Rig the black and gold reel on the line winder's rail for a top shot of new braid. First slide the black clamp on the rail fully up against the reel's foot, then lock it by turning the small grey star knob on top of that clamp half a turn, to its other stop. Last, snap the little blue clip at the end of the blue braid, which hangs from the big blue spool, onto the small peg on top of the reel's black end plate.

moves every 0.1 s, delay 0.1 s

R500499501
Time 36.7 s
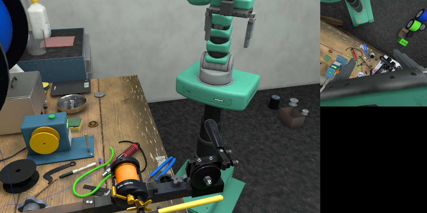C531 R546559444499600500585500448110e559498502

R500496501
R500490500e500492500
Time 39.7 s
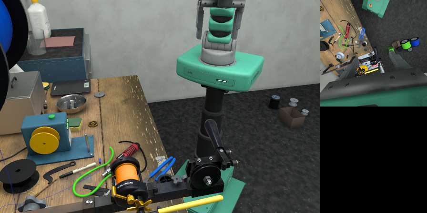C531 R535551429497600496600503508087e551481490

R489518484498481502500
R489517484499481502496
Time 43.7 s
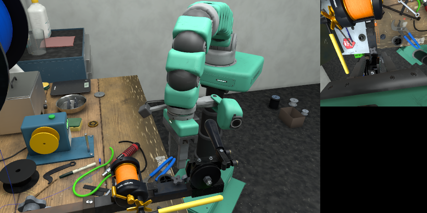C531 R508614376496599487467511594047e528541442

R501522496
R501524497499501501500
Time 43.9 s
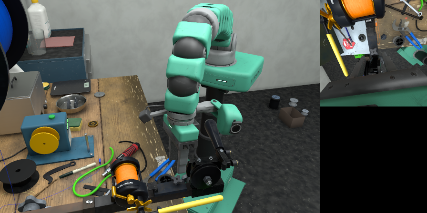C531 R508618374496599486467512594047e528543441

R502522499
R502518500
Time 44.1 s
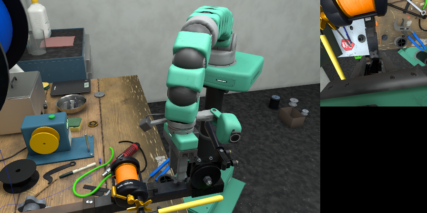C531 R508623374495599486467512594044e528546440

R501514501
R500511501
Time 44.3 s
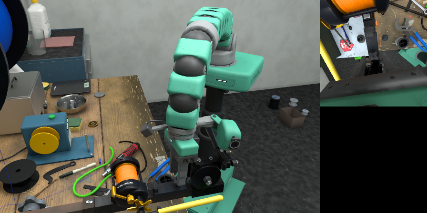C531 R509628374495599486468512594044e529548439

R500505500
R500500500
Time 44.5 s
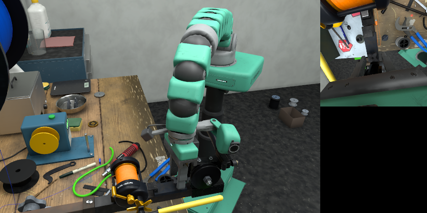C531 R509631374495599486467512594044e529550439

R501498500500500500477
hold
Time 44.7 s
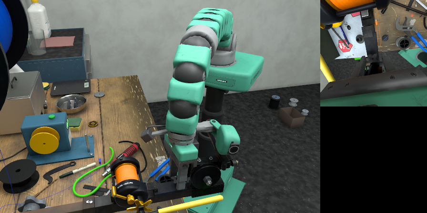C531 R509631373495599486467512594044e529550439

hold
R500498502
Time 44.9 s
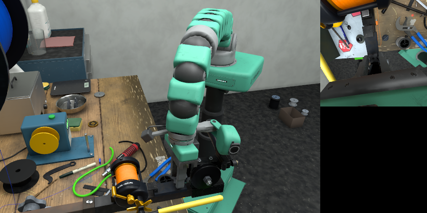C531 R509631373495599486467512594029e529550439

R499498502
R494498501
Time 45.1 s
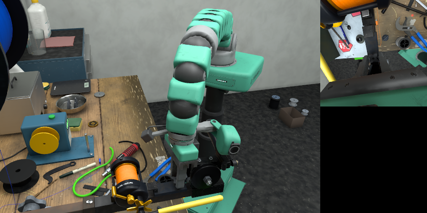C531 R509631373495599486467511594029e529551439

R489498500
R486498499
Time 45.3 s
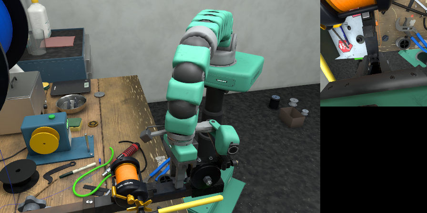C531 R508631373495599486467511594029e528551439

R486498499499500500500
R487498499
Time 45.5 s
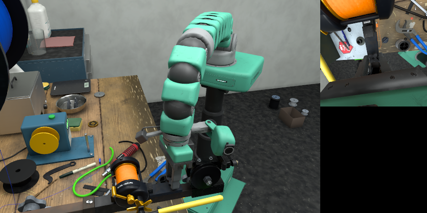C531 R505631372495599487467511594029e526553438

R490498500
R492498500
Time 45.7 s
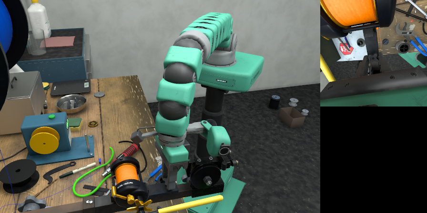C531 R503631372496599487467511594029e524556438

R493498500
R495498501
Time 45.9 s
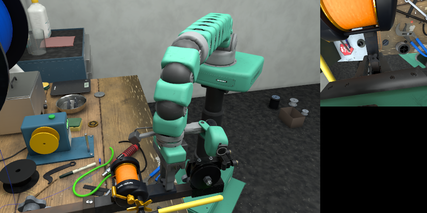C531 R502631372496599486467512594029e523557438

hold
hold
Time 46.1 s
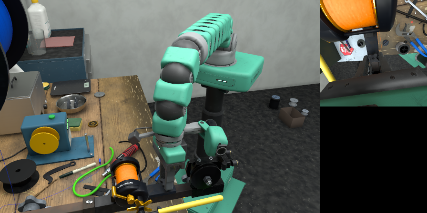C531 R502631372496599486467512594029e523558437

R496498501499512499500
R496498501498525498500
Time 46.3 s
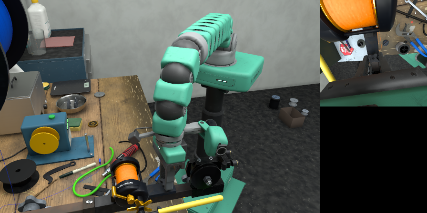C531 R502631371496599486469512594029e523558437

R496498501498539496500
R496498501497550494500e508505498
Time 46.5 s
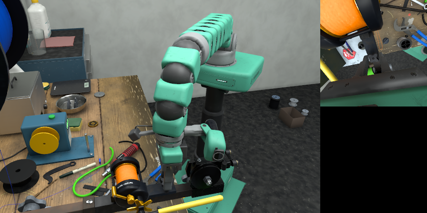C531 R502631371496599487484513598030e524558437

R496499501496554493500e510508498
R496499501497555494500e507510499
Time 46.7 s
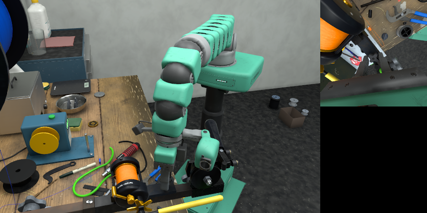C531 R502631371496599487530514594030e526560436

R496499501497555494500e507513499
R496499501497555494500e505514499
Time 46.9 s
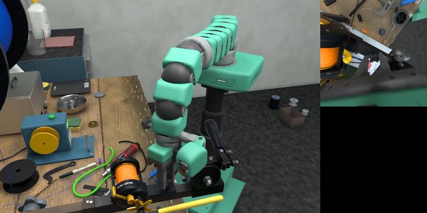C531 R502631372496599487565512575030e527562436

R496499501497555494500
R497499500497555493500
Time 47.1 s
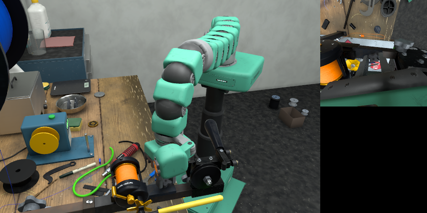C531 R502631372496599486590509543030e528566436

R497499500497556494500
R497498500498555494500
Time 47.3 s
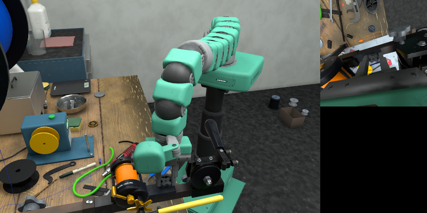C531 R502631372497599486600503503029e528567436

R496498500498553494490
R496498500497551494500
